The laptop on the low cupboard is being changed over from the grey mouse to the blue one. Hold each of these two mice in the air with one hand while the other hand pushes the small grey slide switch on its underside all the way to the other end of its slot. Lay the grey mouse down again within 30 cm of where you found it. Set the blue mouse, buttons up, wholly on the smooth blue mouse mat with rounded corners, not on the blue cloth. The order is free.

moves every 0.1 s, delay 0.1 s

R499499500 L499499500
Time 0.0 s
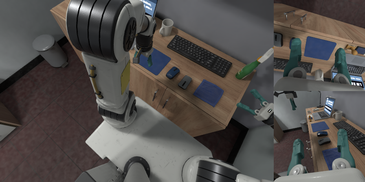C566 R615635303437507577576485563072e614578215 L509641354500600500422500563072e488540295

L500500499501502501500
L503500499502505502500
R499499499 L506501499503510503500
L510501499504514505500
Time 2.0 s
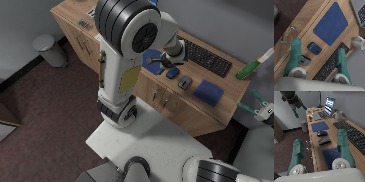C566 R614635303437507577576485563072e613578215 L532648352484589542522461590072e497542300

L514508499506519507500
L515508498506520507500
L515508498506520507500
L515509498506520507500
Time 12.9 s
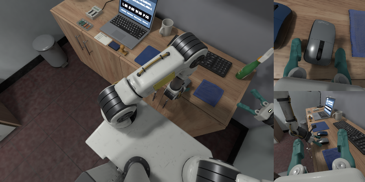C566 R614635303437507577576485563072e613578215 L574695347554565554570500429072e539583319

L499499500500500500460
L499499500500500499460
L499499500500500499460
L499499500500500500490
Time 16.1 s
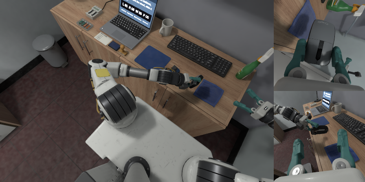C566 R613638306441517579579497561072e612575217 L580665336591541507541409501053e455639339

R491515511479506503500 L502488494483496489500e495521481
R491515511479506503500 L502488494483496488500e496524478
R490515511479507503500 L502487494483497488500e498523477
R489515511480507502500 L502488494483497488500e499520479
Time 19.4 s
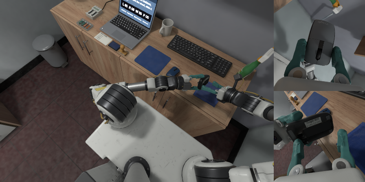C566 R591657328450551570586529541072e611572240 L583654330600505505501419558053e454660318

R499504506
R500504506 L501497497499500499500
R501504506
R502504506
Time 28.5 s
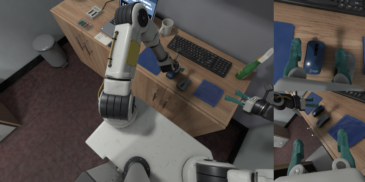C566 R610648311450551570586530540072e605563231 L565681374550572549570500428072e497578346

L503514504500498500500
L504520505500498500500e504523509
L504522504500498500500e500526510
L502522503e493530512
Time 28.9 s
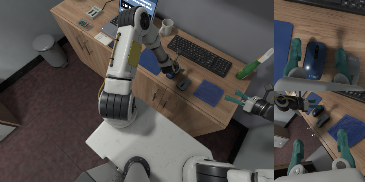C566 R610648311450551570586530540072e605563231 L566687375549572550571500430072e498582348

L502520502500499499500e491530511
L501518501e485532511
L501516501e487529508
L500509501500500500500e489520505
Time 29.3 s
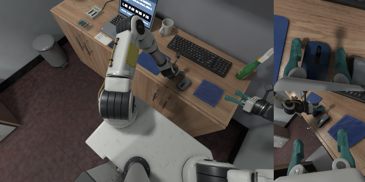C566 R610648311450551570586530540072e605563231 L567695376548572550572500431072e496594352

hold
hold
hold
hold
L499499499500500500460
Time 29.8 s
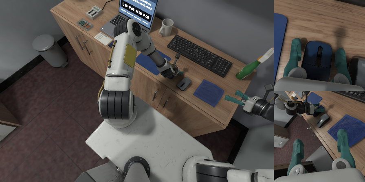C566 R610647311450551570586530540072e605563231 L568696377548572550572500431072e493598353

L499499499500500500460
L499499500500500500460
L500499500500500500460
L500499500500500500490
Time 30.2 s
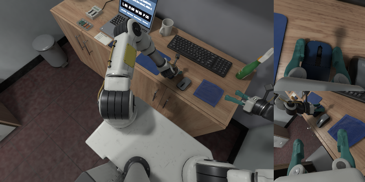C566 R610648311450551570586530540072e605563231 L568696377548572550572500431057e493598353

L500499499500500500490
L499494499500500500490
L499485499
L500474497498500498500
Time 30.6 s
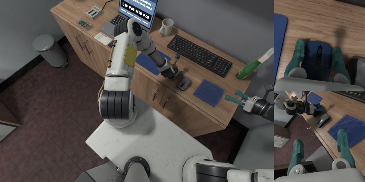C566 R610648311450551570586530540072e605563231 L568695376548572550572500431057e493598353

L501466493494499496500
L502467489490498493500
L504475485486497490500
L505485483484497488500e478501501
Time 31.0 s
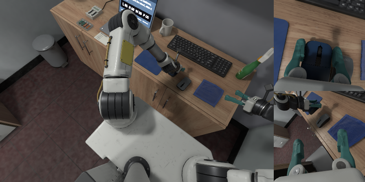C566 R610648311450551570586530540072e605563231 L568684374552573545573490432057e490588351

L505489483483496488500e474510503
L505490482483497488500e469518504
L505489482483497488500e469521503
L505489482483497488500
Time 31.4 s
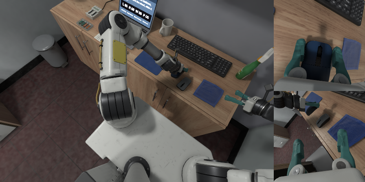C566 R610648311450551570586530540072e605563231 L571680367561573531573464441057e480590352

L505489483483496488500
L505489483483497488500e478519499
L505488482482497487500e477522498
L505487482483497487500
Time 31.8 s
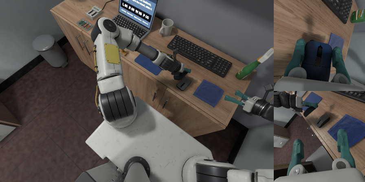C566 R610648311450551570586530540072e605563231 L573676361571568518568442455057e471597352

L505488482483496488500
L505488482483497488500
L505488482483497488500
L505488483483497488500
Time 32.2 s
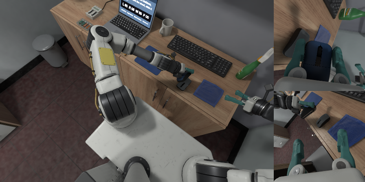C566 R610648311450551570586530540072e605563231 L575671354581559507559423474057e464604351

L505488483483496488500
R498499501 L505487482483497488500
R495500504 L505487482483497488500
R491500508 L504488483483497488500
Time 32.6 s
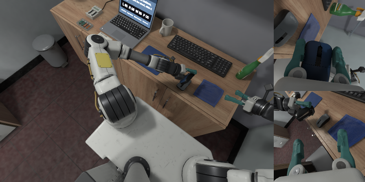C566 R610648311450551570586530540072e605563231 L577667348588547499546412495057e459613349

R488500511 L504488483483496488500
R487499513 L504487483483496488500
R486499514 L505487483483496488500
R486499515 L505487483483497488500
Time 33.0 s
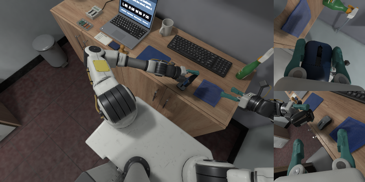C566 R606648316450551570586530540072e606563233 L579662342595532495532407517057e454624345

R485500515 L504488483483497488500
R485500515e503504505 L504487483483497488500
R485500514 L504487483483496488500
R486499514 L504487484484497489500
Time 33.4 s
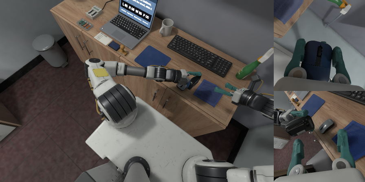C566 R600648322450551570586530540072e606564235 L581658336599515494516409539057e452637338

R487499513 L504489485485497489500
R488499511 L503490488487498491500
R491500508 L502492490490498493500
R494499505 L501494494494499496500
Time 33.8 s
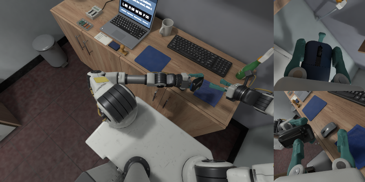C566 R596648327450551570586530540072e607565238 L582654331600501496503417556057e452649330

L500497497498499498500
hold
hold
L500499499
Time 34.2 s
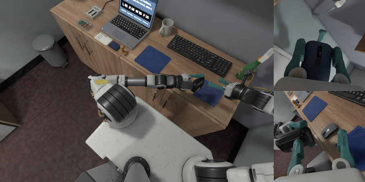C566 R595648328450551570586530540072e607565239 L583653330600499497500419559057e453652327

hold
hold
R500499498
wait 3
R495501502
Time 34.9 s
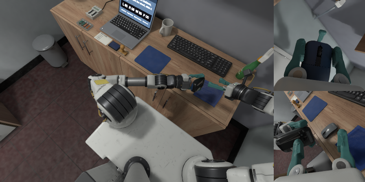C566 R595648328450551570586530540072e607565239 L583653330600499497500419559057e453652327

R490502504
R487503507501500500500
R487504508
R490504507
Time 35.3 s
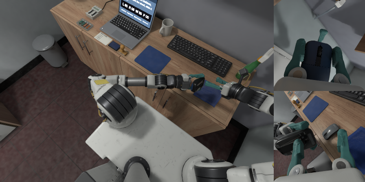C566 R592649330450550570586530540072e607566240 L583653330600499497500419559057e453652327

R493503504
R495502503
R497501503
R497502504
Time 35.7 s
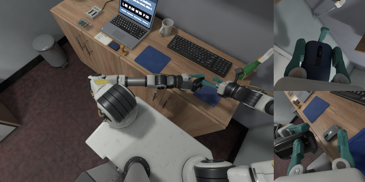C566 R589651332450550570586530541072e608568241 L583653330600499497500419559057e453652327

R499502504
R500503505
R501504506
R503504506500501499500
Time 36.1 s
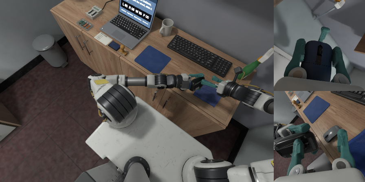C566 R589651333449550570586530541072e609569242 L583654331600499498500419559056e453652327

R504504506
hold
R500502504
hold
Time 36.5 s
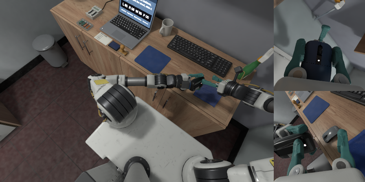C566 R590652334448550569585531542072e609570244 L583654331600499498501419559056e452652327

hold
R500500501
R500499499
R501497496 L500496495
R503495493
R507493490
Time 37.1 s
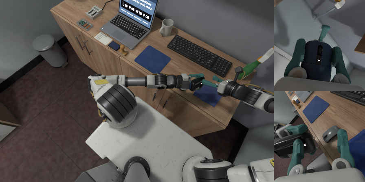C566 R590652333448550569586530542072e609569243 L583654330600499498501419559056e453652327

R510491487
R510491486
R508493488
R504496492
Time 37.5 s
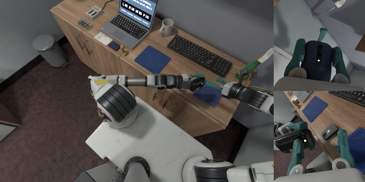C566 R593649329450550570586530541072e607566240 L583653330600499497500419559056e453652327

R501498497
hold
hold
hold
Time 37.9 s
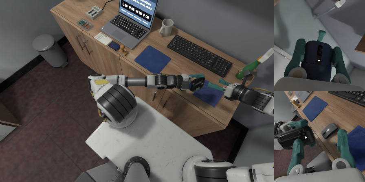C566 R595648327450550570586530540072e606565239 L583653330600499497500419559056e453652327

R505496495 L496502503503501502500
R511492490 L493504508506501504500
R519488484 L489507515511502508500
R522486481e495492488 L487509520514503510500
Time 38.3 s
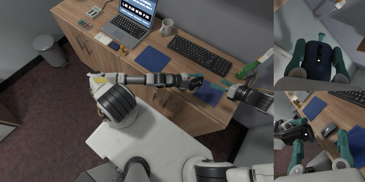C566 R597646325450551570586530541072e606564238 L581654332600502496504416555056e452649329

R524485480 L485510524516504512500
R523486480 L484511525517504512500
R520488484 L484511526518504512500
R514491488 L484511526518504512500
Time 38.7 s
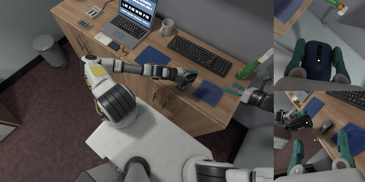C566 R606641318450551570587530540072e603561233 L576659341598518494519409536056e449632339

R507495493 L484511526518503512500
L483511526518503513500
L483511526518503513500
L483511526518504513500
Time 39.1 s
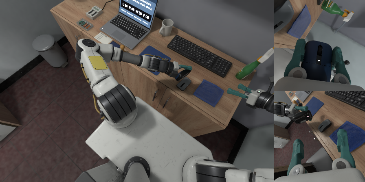C566 R609640316450551570587530540072e602560232 L570663351594535496535407512056e450614345

L483512526518504512500
L483511526518504512500
L483511527518503513500
L483511527518503513500
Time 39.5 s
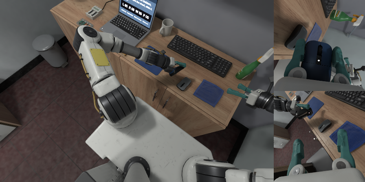C566 R609640316450551570586530541072e602560232 L563668361587550501549414488056e454601347

R500499499 L483511526517503513500
L482511526518504513500
L482510527518504512500
L483510527518504512500
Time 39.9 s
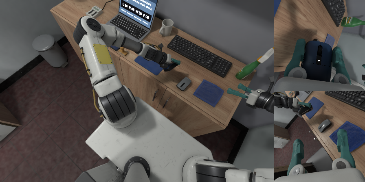C566 R609640316450551570586530541072e602560232 L557673372578562510561428467056e458592347

L483510527518503512500
L483510527518503513500
L482510527518503513500e504498501
L482510527518503513500e503503502
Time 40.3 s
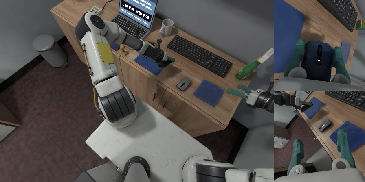C566 R609640316450551570586530541072e602560232 L551677382568570522569449449056e462588347

L482510526517503513500e499508502
L482509527518504513500e499509502
L483509527518504512500e498510502
L483510526518503512500e498515503
